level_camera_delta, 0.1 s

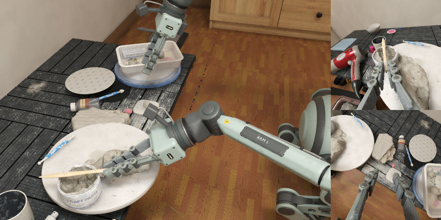R -52 455 780, -42 91 -3, -7 0 100, 40. L -118 531 460, -87 47 -12, -14 0 99, 9. Camera 972, 0 63 78, 100 1 0

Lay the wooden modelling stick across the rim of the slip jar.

R500500500 L498510497500500500497
